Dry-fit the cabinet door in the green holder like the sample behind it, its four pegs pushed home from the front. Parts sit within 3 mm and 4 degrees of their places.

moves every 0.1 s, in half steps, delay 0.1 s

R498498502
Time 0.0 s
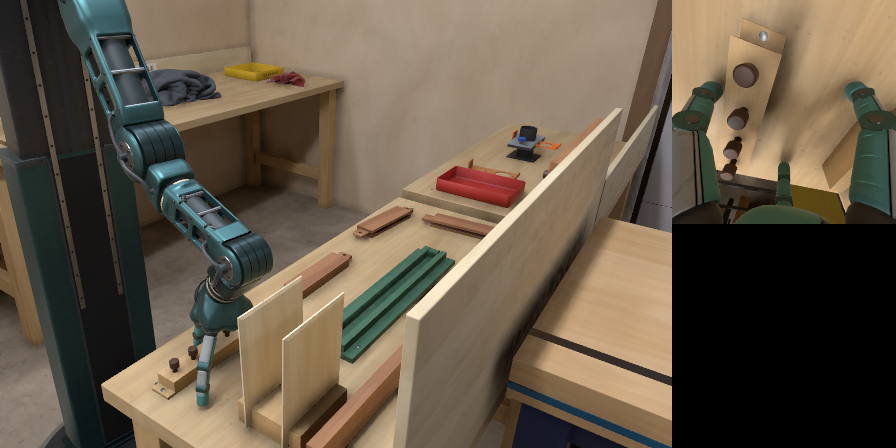C525 R457656440501600500570499429148t500416653i573542653m427542653e425572471

R500494500e500494500
R500480500e500480500
R500464498e500464500
R500454500e498458502
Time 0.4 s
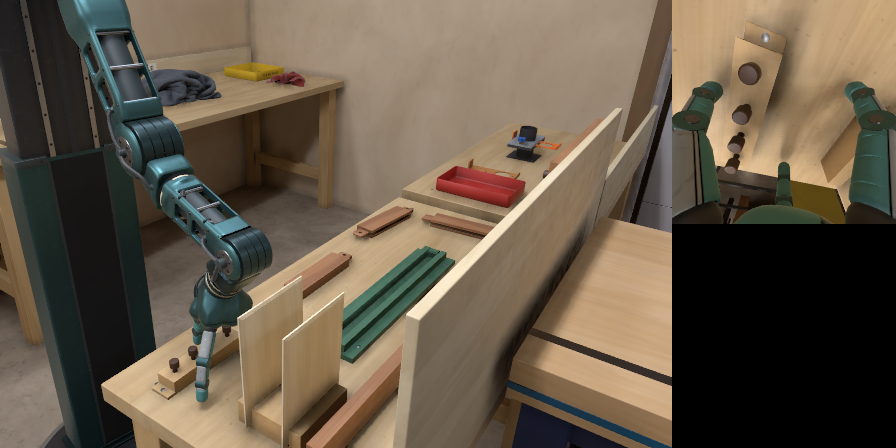C525 R457651440501600500570499429148t500416653i573542653m427542653e425568471

R498454502e498458502
R498464502e502458498
R500482500e502472498
hold
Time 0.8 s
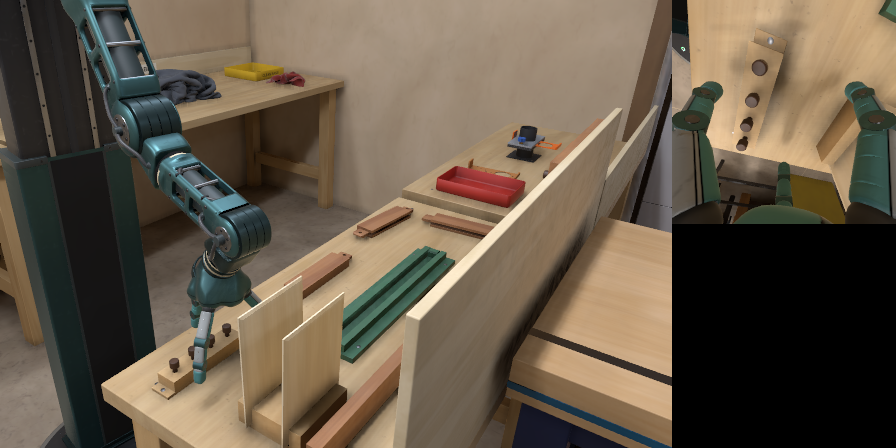C525 R456644440501600500570499429148t500416653i573542653m427542653e425560471

hold
hold
R500498500
R498498500t500502500i499499500m501499500
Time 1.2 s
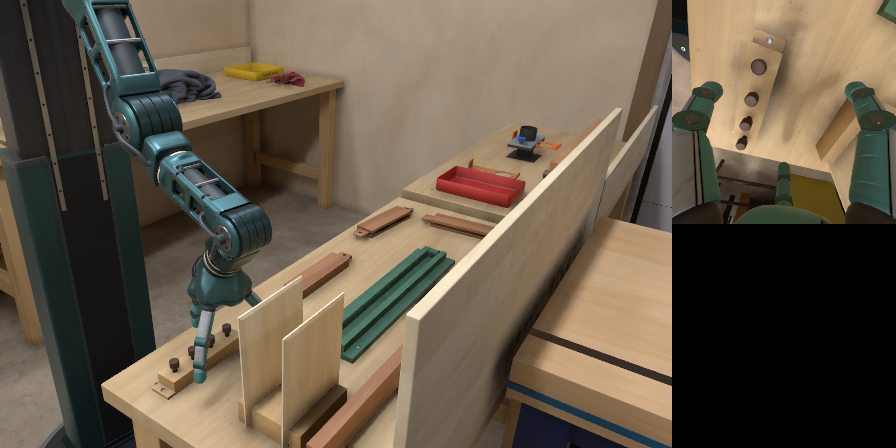C525 R457644440500600500570499429148t500416653i573542653m427542653e425560471

R491494483498494496500t500507500i494497500m506497500
R481490461499486492500t500512500i490494500m510494500
R465482435497478488500t500511500i490494500m510494500
R448474418495474490500t500509500i491495500m509495500
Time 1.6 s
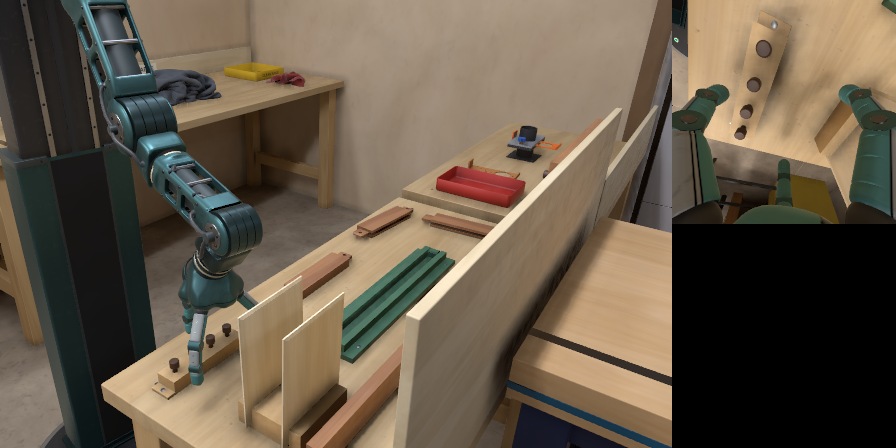C525 R453642433506600499576495435130t500427653i563537653m437537653e422561469

R434466413492472495500t500506500i491495500m509495500
R430462415490472501500t500504500i491495500m509495500
R428460419490476505500t500505500i491495500m509495500
R427458421487478509500t500506500i491495500m509495500
